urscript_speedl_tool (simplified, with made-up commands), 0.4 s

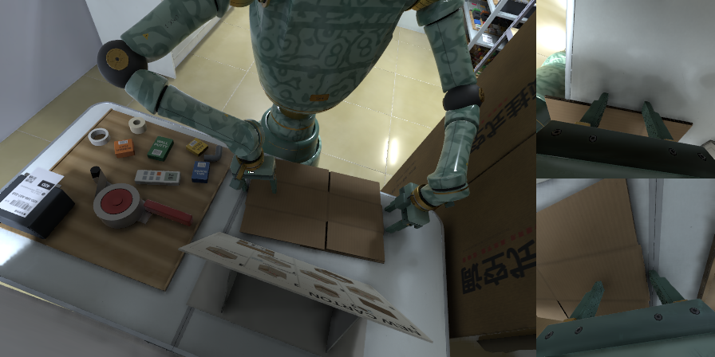R 57 693 437, 25 97 -5, -95 26 17, 79. L 450 709 368, -19 98 3, -18 0 -98, 59. Base. Camera 723, 10 82 56, 99 -12 0

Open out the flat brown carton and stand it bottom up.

right: speedl(in_tool([0.001, -0.032, 0.006, 0.00, 0.00, 0.00]), a=5)
right: rq_move(72)
left: speedl(in_tool([-0.033, 0.000, 0.007, 0.00, -0.02, 0.00]), a=5)
left: rq_move(118)
set_base([0.000, 0.000, 0.000])
